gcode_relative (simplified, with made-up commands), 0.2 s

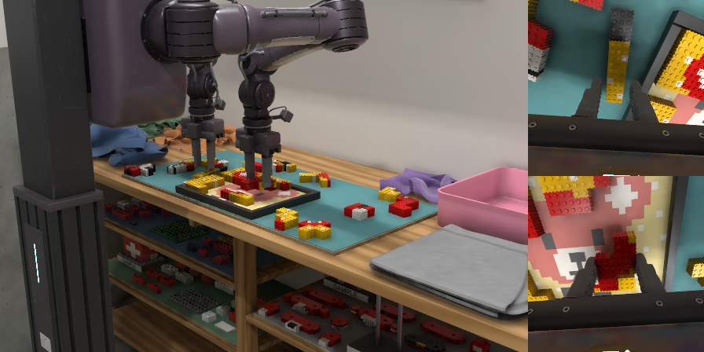R 375 -45 65, 0 0 -100, -1 -100 0, 46. L 398 197 56, 0 0 -100, 23 -97 0, 34. Base. Camera -691 -1253 538, 64 72 -28, 74 -67 -2

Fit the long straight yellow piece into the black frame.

T1 G91 G1 X0.0 Y0.3 Z-0.9 A0.0 B0.0 C0.0 S36.6
T2 G91 G1 X-0.1 Y0.3 Z-1.4
